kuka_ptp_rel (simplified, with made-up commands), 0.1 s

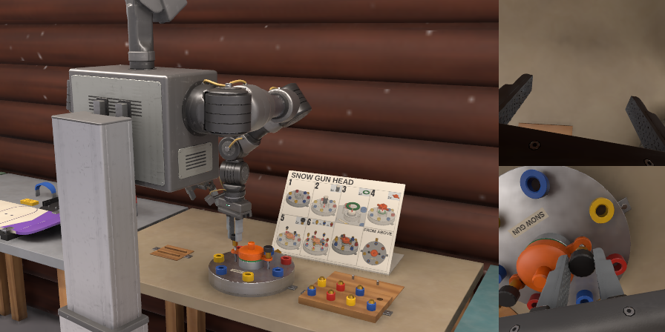R joints 88 -9 -128 94 -53 -5 -156, 411 9 130, 0 0 -100, 19 98 0, 27. L joints 83 39 -115 109 -51 -40 -28, 548 260 174, 47 0 -88, 0 -100 0, 110. Torso joints 925. Base. Camera -961 -1136 788, 76 60 -23, 62 -79 -1

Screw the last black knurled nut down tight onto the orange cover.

R: PTP_REL {A1 -0.33, A2 -0.01, A3 -0.21, A4 -0.33, A5 0.18, A6 -0.13, A7 -0.26}
R: GRIP(18.5)
L: PTP_REL {A1 0.01, A2 -0.06, A3 0.00, A4 -0.01, A5 -0.06, A6 -0.01, A7 0.07}
